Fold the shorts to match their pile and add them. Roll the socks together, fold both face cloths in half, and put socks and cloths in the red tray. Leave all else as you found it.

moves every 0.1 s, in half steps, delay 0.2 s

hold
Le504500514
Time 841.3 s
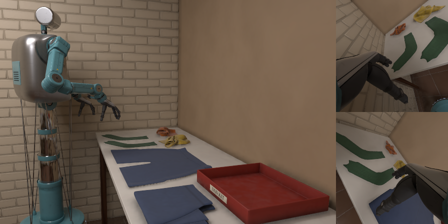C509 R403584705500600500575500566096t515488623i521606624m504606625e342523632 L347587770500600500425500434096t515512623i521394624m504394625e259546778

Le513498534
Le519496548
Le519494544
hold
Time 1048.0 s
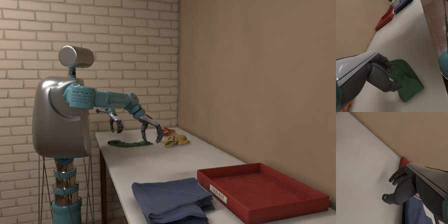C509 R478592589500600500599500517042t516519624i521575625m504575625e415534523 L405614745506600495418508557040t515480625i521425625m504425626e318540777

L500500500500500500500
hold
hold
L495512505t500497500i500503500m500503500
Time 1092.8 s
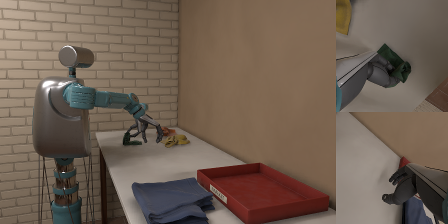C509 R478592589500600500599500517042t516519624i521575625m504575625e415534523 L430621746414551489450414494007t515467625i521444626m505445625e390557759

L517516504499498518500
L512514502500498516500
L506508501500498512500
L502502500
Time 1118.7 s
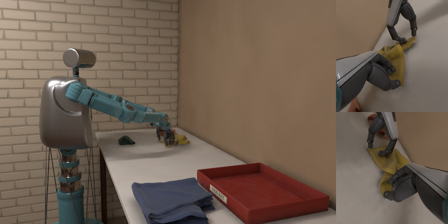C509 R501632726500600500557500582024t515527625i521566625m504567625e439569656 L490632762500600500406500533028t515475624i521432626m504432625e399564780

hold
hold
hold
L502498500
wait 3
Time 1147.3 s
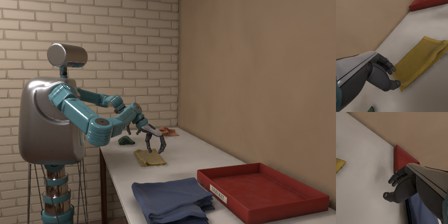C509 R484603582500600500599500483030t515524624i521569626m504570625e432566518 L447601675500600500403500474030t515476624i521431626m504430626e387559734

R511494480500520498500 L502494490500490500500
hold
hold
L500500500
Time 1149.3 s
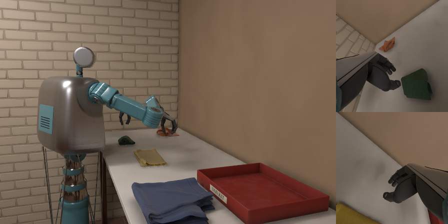C509 R498602698501600500597499524030t515524624i521569626m504570625e482566620 L415600760500600500434500424030t515476624i521431626m504430626e338558781

B531531574
B529530570
B527528565
B525525560
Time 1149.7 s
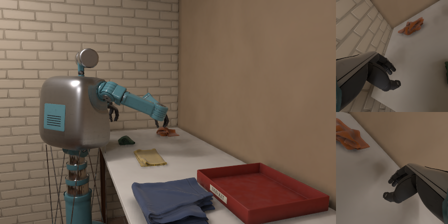C509 R482602749500600500589499546030t515524624i521569626m504570625e485567669 L388600790500600500454500411030t515476624i521431626m504430626e308558793

B522521553
B519518545
B516515537
B512512529
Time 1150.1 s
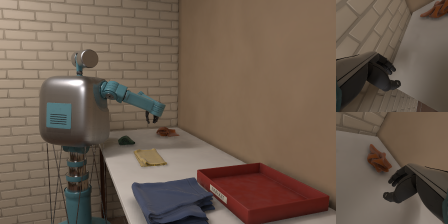C509 R462602786501600501579499561030t515524624i521569626m504570625e480567705 L362600809500600500471500404030t515476624i521431626m504430626e284558797

B508508520
B505504510
hold
hold
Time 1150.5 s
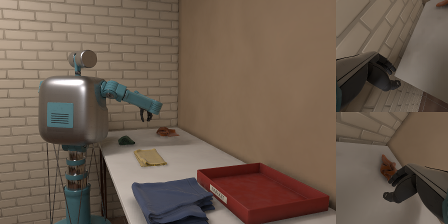C509 R455602796501600501576499565030t515524624i521569626m504570625e477567718 L354600813500600500476500403030t515476624i521431626m504430626e275558798

hold
hold
hold
hold
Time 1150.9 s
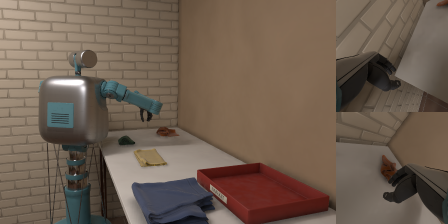C509 R456602795500600501576499565030t515524624i521569626m504570625e477566718 L354600813500600500475500403030t515476624i521431626m504430626e275558798

hold
R534502511500504500500
R570504524500506500500
R585506528500508500500
R583506528500508500500
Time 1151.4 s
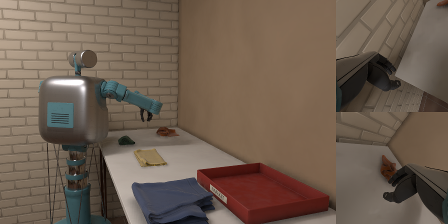C509 R460603797501600501577499564030t515524624i521569626m504570625e478565717 L354600813500600500475500403030t515476624i521431626m504430626e275558798

R581510526500508500500
R579514525500508500500
R577516525500510500500
R577518525500510500500
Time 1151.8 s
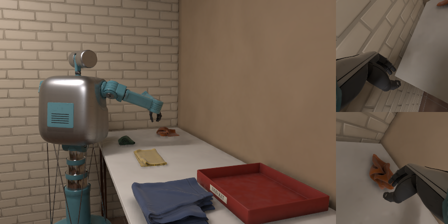C509 R478605803500600500580500559030t515524624i521569626m504570625e478564718 L354600813500600500475500403030t515476624i521431626m504430626e275558798

R575518525502508500500
R575522525502508498500
R575530525500508498500
R575536525500508498500
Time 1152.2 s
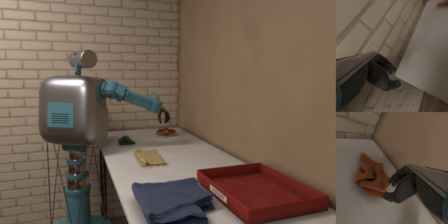C509 R494608808499600500584501554030t515524624i521569626m504570625e476565722 L354600813500600500476500403030t515476624i521431626m504430626e275558798

R568544522502508500500
R556554520502508500500
R539568514
R524572509
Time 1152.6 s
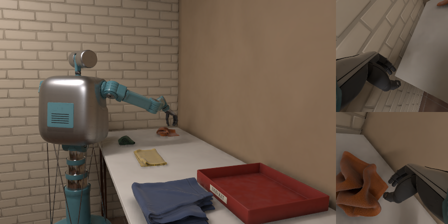C509 R509617813499600500587501549030t515524624i521569626m504570625e472567730 L354600813500600500476500403030t515476624i521431626m504430626e275558798

R511550504
hold
R500502500500500498500
hold
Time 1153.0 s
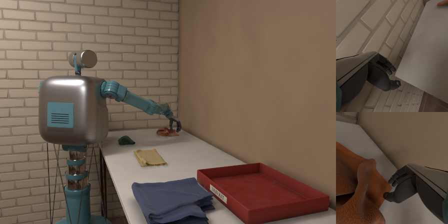C509 R514628815499600500588501548030t515524624i521569626m504570625e468569734 L354600813500600500475500403030t515476624i521431626m504430626e275558798

R500502500
R500512502
R500524502
R500518500
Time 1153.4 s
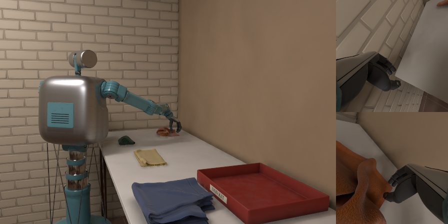C509 R514629815500600500588500548030t515524624i521569626m504570625e468570735 L354600813500600500475500403030t515476624i521431626m504430626e275558798

hold
R500500500
hold
hold
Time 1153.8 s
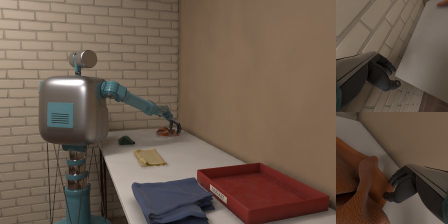C509 R514632815500600500588500547030t515524624i521569626m504570625e467570735 L354600813500600500475500403030t515476624i521431626m504430626e275558798

R500502500
R500506500
R500508500
R500508500
R500506500
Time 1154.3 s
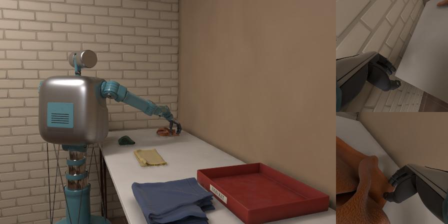C509 R514633815500600500588500548030t515524624i521569626m504570625e467571736 L354600813500600500475500403030t515476624i521431626m504430626e275558798

R500506500
R500508500
R500508500
R500508500
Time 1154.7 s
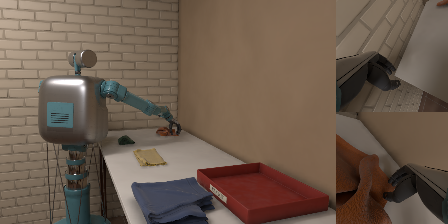C509 R514634815500600500588500548030t515524624i521569626m504569625e466571736 L354600813500600500475500403030t515476624i521431626m504430626e275558798

Ri501500500
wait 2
Rt500505500i500495500m500495500
hold
Rt500505500i500494500
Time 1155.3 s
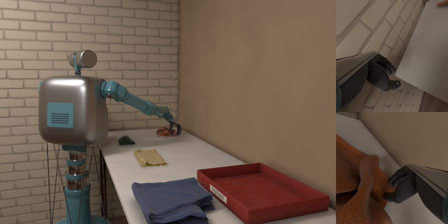C509 R514634815500600500588500547029t515524624i521568626m504568625e466571737 L354600813500600500475500403030t515476624i521431626m504430626e275558798

Rt500505500i500494500m500496500
R500508498t500505500i500494500m500496501
Rt500505500i500494500m500496501
Rt500506500i500494500m500495500
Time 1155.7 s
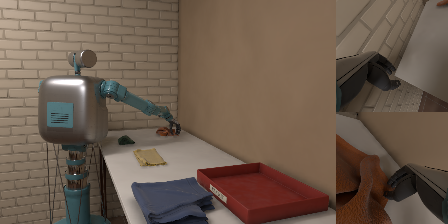C509 R514634815500600500588500548018t515529625i521561626m504563625e466571737 L354600813500600500475500403030t515476624i521431626m504430626e275558798

Rt500506500i500493500m500494500
Rt500506500i500493500m500495500
Rt500507499i500492499m500494500
Rt500504499i500493498m500498499
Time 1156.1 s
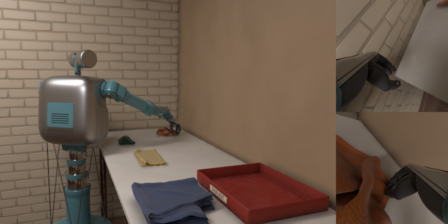C509 R514634815500600500588500548008t515533625i521555627m504558626e466571737 L354600813500600500475500403030t515476624i521431626m504430626e275558798

Rt501516495i499490496m500494497
R500508498t503526490i498484493m500491496
Rt504534485i497479490m500489495
hold
hold
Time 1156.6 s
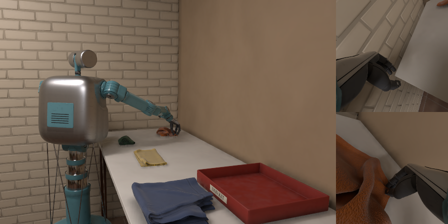C509 R514634815500600500588500548001t515536625i522551626m503553625e466571737 L354600813500600500475500403030t515476624i521431626m504430626e275558798

R500508498
Ri497478489
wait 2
R504484483
R507464467
R509462454500502500500
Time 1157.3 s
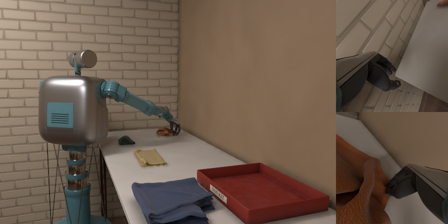C509 R514633814500600500588500548001t515536625i521551626m503553625e467571735 L354600813500600500476500403030t515476624i521431626m504430626e275558798

R510474446
R511482440500502500500
R512488433498504500500
R512490431
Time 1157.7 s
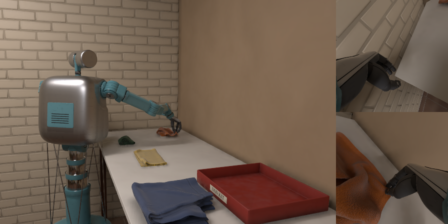C509 R517626801501600500589499546001t515536625i521551626m503553625e475569721 L354600813500600500475500403030t515476624i521431626m504430626e275558798

R510490430500504502500
R508490432
R506490432500504500500
R504490433500506500500
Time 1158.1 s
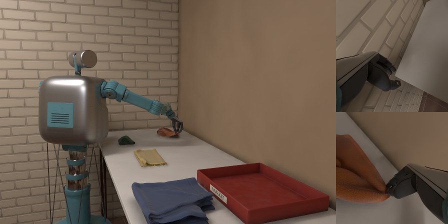C509 R519624788500600500590500544001t515536625i521551626m503553625e480565706 L354600813500600500475500403030t515476624i521431626m504430626e275558798

R502492433
R498492434498504502500
R496492434498504500500
R496492434500504500500
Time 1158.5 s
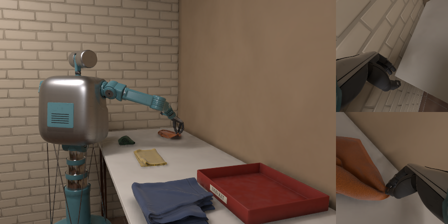C509 R519622772500600500591500541001t515536625i521551626m503553625e483555693 L354600813500600500475500403030t515476624i521431626m504430626e275558798

R494492434500506500500
R492492434
R488494435498504502500
R486494435500506502500e493428481
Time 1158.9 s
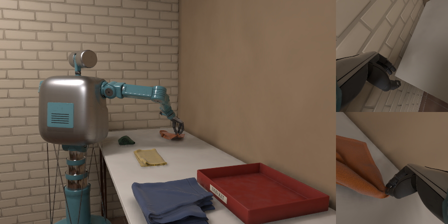C509 R517621758501600500593499538001t515536625i521551626m503553625e485539686 L354600813500600500476500403030t515476624i521431626m504430626e275558798

R484494436500506500500
R480494436500506500500
R478494436
R476494437498504500500
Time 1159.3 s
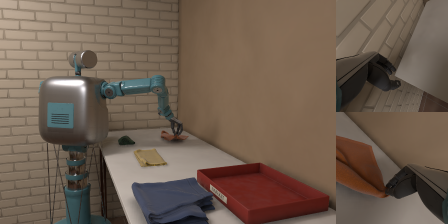C509 R514619746500600500594500534001t514536625i521551626m503553625e483524682 L354600813500600500476500403030t515476624i521431626m504430626e275558798

R477494441498506500500
R485498464
R494500487
hold
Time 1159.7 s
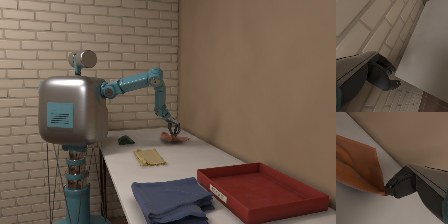C509 R510618734501600500595499531001t514536625i521551626m503553625e480516679 L354600813500600500475500403030t515476624i521431626m504430626e275558798

hold
hold
hold
R486492476500504500500
R473486452500508500500
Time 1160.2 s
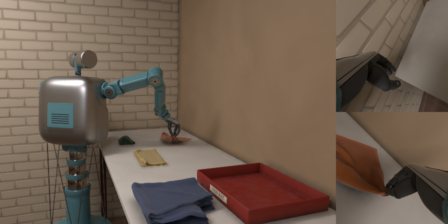C509 R510618734500600499595500531001t514536625i521551626m503553625e480516679 L354600813500600500475500403030t515476624i521431626m504430626e275558798

R467480442502510500500
R467482442502510502500
R467484442500512502500
R465486443498512500500
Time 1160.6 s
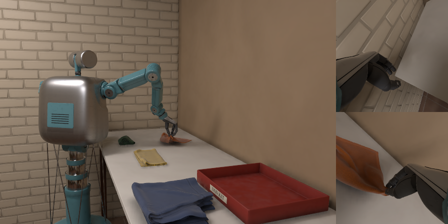C509 R503615723500600501597500525001t514536625i521551626m503553625e475508674 L354600813500600500475500403030t515476624i521431626m504430626e275558798

R465484443500512500500
R463486443500512500500
R463486441500510500500
R466488446498510500500e477474483
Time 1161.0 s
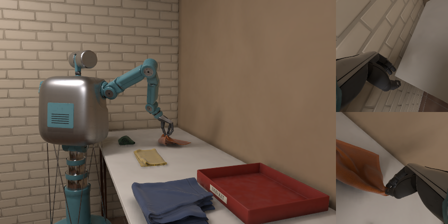C509 R496612711500600501599500516001t514536625i521551626m503553625e470502669 L354600813500600500475500403030t515476624i521431626m504430626e275558798

R479492467e487482494
Re498494498
R500502500500500502500m502491495
hold
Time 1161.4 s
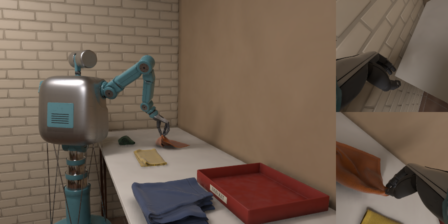C509 R491610703500600500599500512001t514536625i521551626m503553625e467498666 L354600813500600500475500403030t515476624i521431626m504430626e275558798

hold
hold
hold
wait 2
R498500502 B500500499
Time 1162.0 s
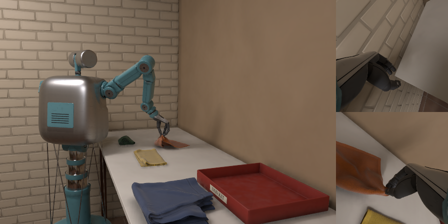C509 R491610703499600500599500511001t514536625i521551626m505553625e467498666 L354600813500600500475500403030t515476624i521431626m504430626e275558798

R499500504 B500500498
R499500506500498500500 B500500497
R501500508 B500500496
R499500510500498500500 B500500495
R500500512 B500500494
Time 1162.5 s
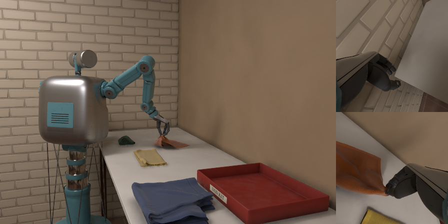C509 R491610703499600500599500511001t514536625i521551626m505553625e467498666 L355600813500600500475500403030t515476624i521431626m504430626e276558798

R500500512500498500500 B500500494
R500498514500496500500 B500500493
R498498516500496500500 B500499492
R497500519500496500500 B500499491
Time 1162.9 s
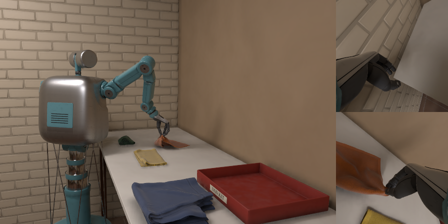C509 R491610703500600500599500511001t514536625i521551626m505553625e467499664 L358600813500600500472500404030t515476624i521431626m504430626e278558800

R499502520500496500500 B500500490
R499500520500496500500 B500500490
R497498523500496500500 B500500489
R498500525500494500500 B500500488
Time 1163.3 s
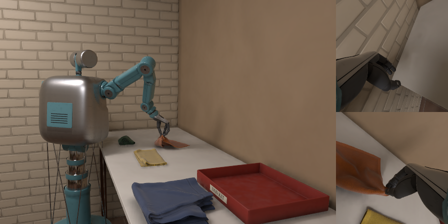C509 R491610703500600500599500511001t514536625i521551626m505553625e468500662 L361600812500600500470500405030t515476624i521431626m504430626e282558802

R500502526500494500500 B500500487
R500500526500496500500 B500500487
R498500529502494500500 B500500486
R497500531502494500500 B500499485
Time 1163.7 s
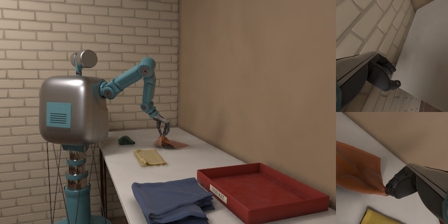C509 R491610703500600500599500511001t514536625i521551626m505553625e468502659 L367600812500600500466500406030t515476624i521431626m504430626e286558804

R499500533500494500500 B500499484
R499500533500494500500 B500500484
R497500535500492500500e514512514 B500500484
R497498535500492500500e512512514 B500500483
